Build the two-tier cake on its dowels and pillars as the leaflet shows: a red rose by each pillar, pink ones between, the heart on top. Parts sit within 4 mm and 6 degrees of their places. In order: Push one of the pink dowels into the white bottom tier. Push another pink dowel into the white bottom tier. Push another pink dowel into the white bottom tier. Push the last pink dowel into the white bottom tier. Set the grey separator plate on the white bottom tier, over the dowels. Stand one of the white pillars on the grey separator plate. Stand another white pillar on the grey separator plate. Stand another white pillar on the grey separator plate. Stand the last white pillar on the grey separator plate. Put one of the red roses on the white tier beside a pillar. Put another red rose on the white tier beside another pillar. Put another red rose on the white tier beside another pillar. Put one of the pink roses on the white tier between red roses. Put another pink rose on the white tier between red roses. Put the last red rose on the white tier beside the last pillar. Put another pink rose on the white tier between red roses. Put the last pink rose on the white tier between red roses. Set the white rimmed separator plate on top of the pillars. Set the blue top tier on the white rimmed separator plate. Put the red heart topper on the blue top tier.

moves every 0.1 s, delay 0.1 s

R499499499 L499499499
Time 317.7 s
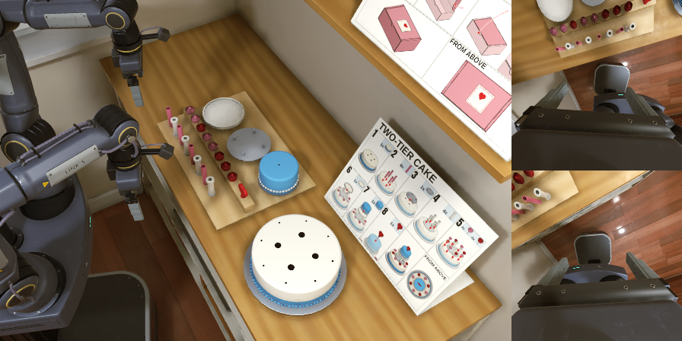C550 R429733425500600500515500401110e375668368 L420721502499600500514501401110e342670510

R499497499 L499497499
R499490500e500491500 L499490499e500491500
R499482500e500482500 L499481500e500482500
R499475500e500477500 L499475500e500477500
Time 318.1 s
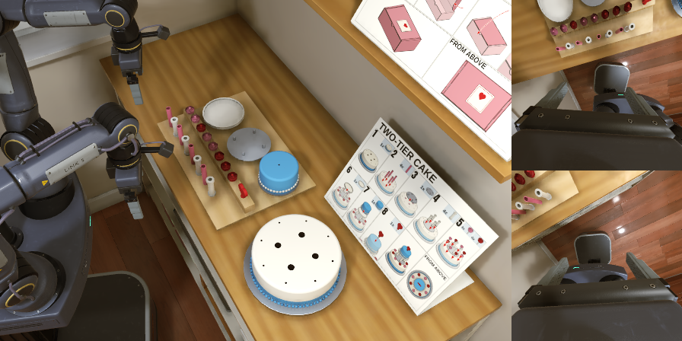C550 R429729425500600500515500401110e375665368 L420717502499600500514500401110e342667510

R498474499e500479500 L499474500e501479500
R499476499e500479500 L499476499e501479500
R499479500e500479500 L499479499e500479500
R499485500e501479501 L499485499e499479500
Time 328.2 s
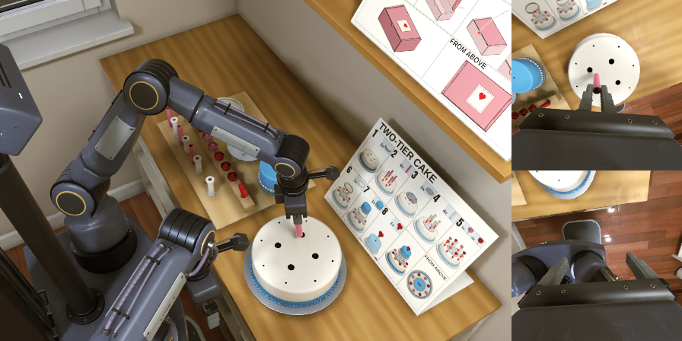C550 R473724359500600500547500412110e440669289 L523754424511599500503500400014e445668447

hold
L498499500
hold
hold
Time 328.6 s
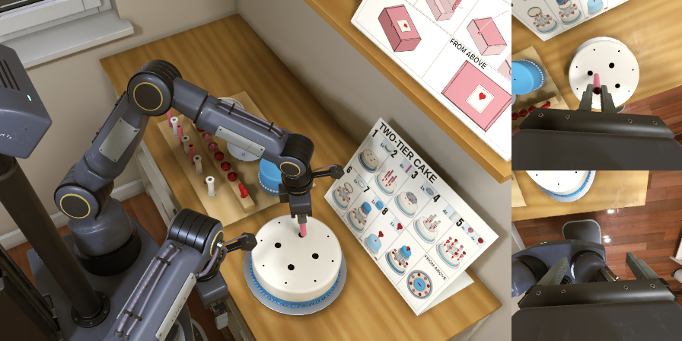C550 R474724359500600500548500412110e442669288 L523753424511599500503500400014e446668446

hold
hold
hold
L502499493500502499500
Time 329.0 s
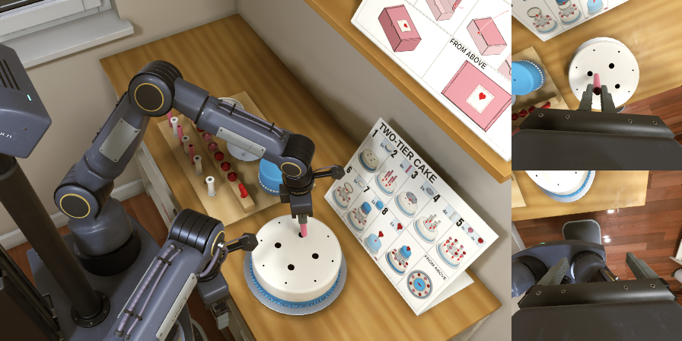C550 R474724359500600500548500412110e442669288 L524753424511599500503500400014e446669446

L506500485500504499500
L511506476500505498500
L513513472500506498500
L509515480500505498500
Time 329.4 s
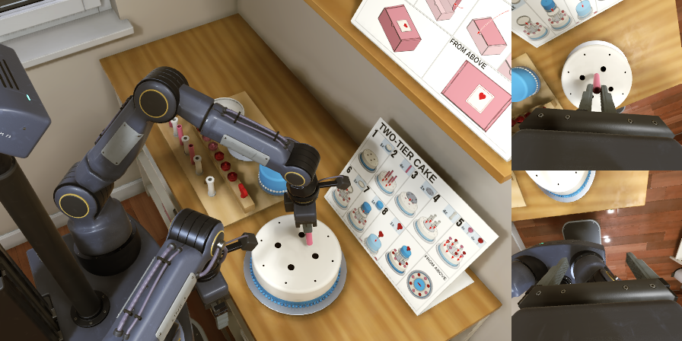C550 R474724359500600500548500412110e442669288 L528756416513599500496500400014e451672442

L503513491
L499508498
hold
hold
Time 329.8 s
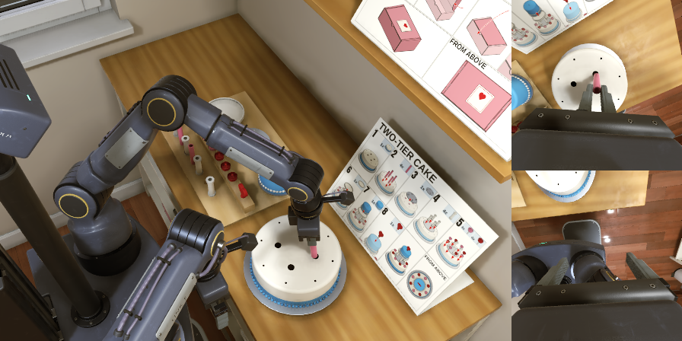C550 R474724359500600500548500412110e442669288 L529760413514599499494500400014e453673440

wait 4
L500501502
L502503504
L502505504
L500505502
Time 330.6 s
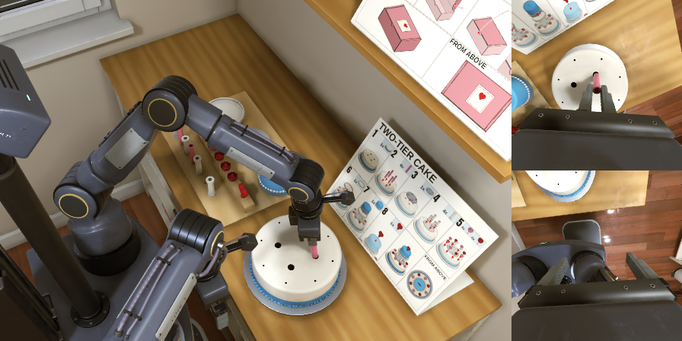C550 R474724359500600500548500412110e442669288 L530761414514599499494500400014e454674441

L500506500500501502500
L501505500500501504500
L502505500500500506500
L502504500500500506500
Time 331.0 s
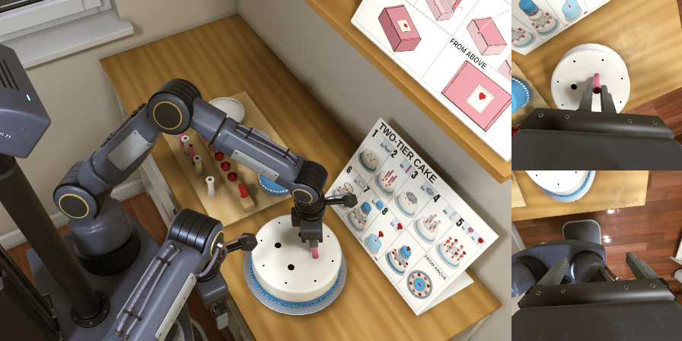C550 R474724359500600500548500412110e442669288 L531764414510599499494500400014e457677440

L501503500
hold
hold
hold
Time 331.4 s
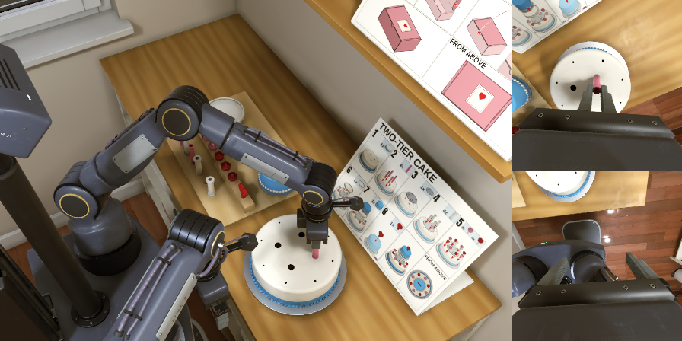C550 R474724359500600500548500412110e442669288 L532765414506600499494499400014e459679440

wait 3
L500505500500500502500
L501512500501500504500
L501517501501499504500
L501518500500499502500
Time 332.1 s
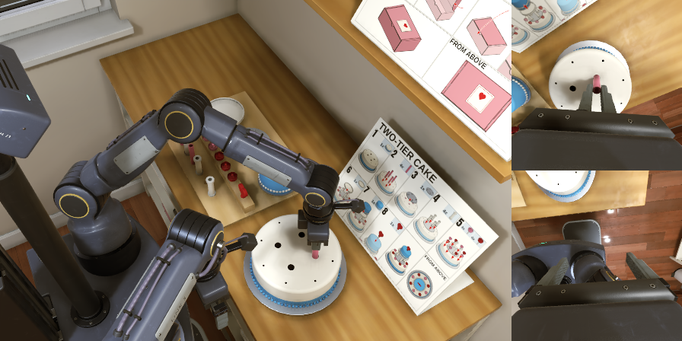C550 R474724359500600500548500412110e442669288 L532768414503600499494500400014e461682439

L500522500
L499526501500500500500
L498523501
L499515501500500500512
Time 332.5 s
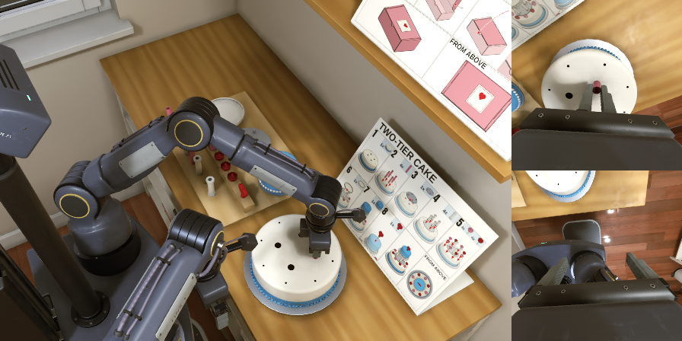C550 R474724359500600500548500412110e442669288 L533778414500600500495500400014e465687438

L499506500
hold
L498499500
hold
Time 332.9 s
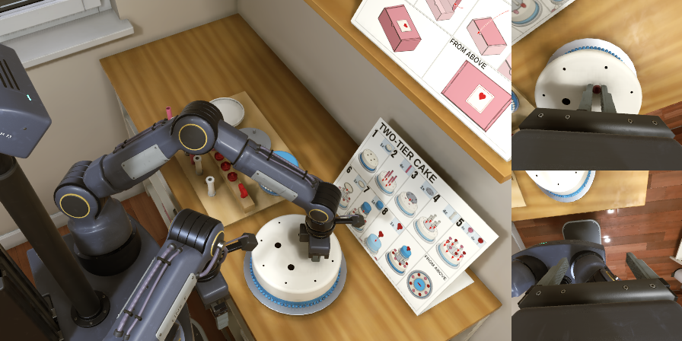C550 R474724359500600500548500412110e442669288 L533781414500600500495500400024e466688438

hold
L499498501
L498492502
L494485506500499500504
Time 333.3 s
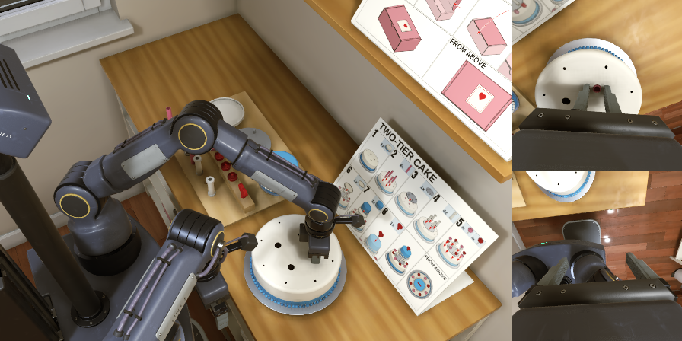C550 R474724359500600500548500412110e442669288 L533780414500600500495500400026e465688438

L484480516500495500500
L473479528500492500500
L465484536500490500500
L462490540500489500500
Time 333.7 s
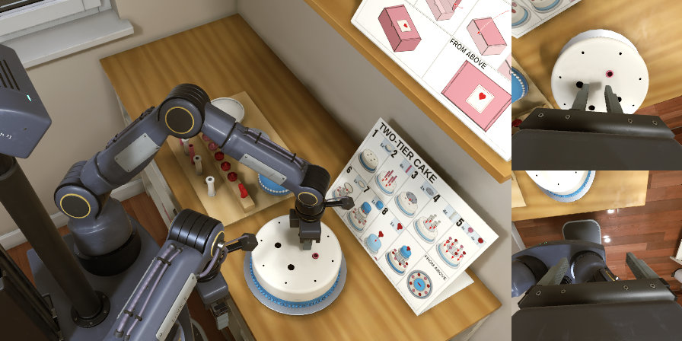C550 R474724359500600500548500412110e442669288 L523773424501600500504500400030e456677445

L460495542500488500500
L460497542500487501500
L460498542500488501500
L461498542500488500500
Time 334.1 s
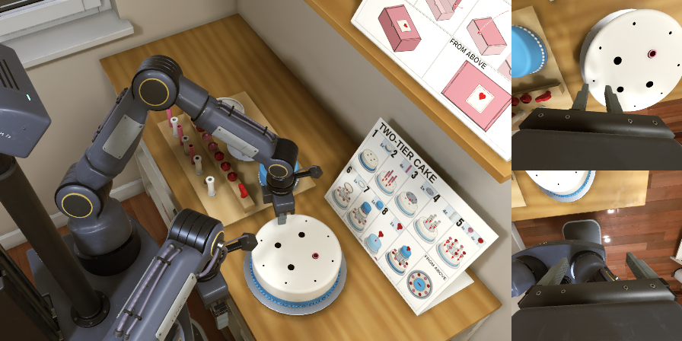C550 R474724359500600500548500412110e442669288 L507771441500600500522500402030e443668454

L460498542500488500500
L460497541500488501500
L461497541500488501500
L460497541500488500500
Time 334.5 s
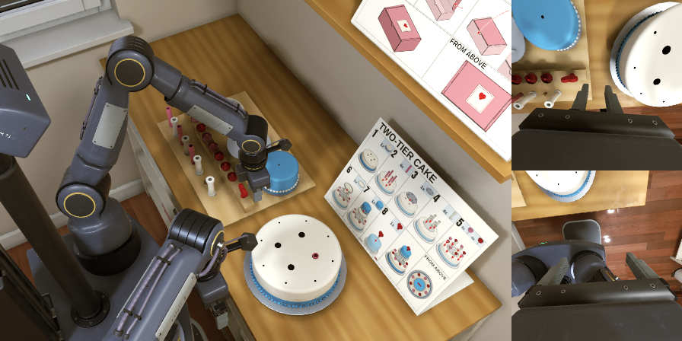C550 R474724359500600500548500412110e442669288 L493770456500600500537500407030e432664459

L460498542500488500500
L460498542500488500500
L461498541500488500500
L460498541500488501500
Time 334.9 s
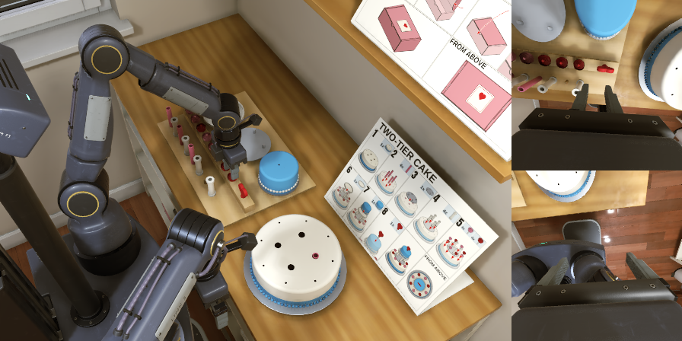C550 R474724359500600500548500412110e442669288 L474770476501600499554499416030e415659465

L460498541501488501500
L460498542501488501500
L460499542500488500500
L461502541500488500500
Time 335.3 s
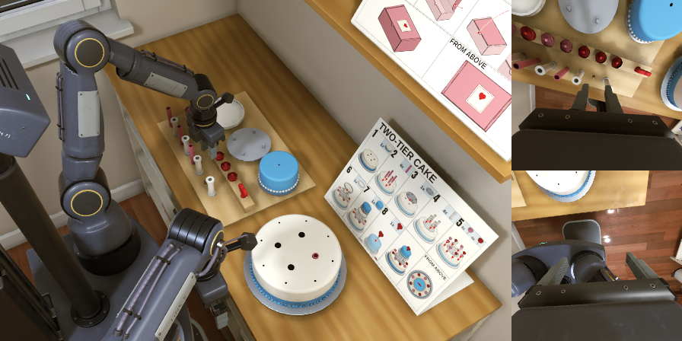C550 R474724359500600500548500412110e442669288 L458769493500600500568499427030e405658467

L465508537501489500500
L471513531501491500500
L481514519500494501500
L492512508
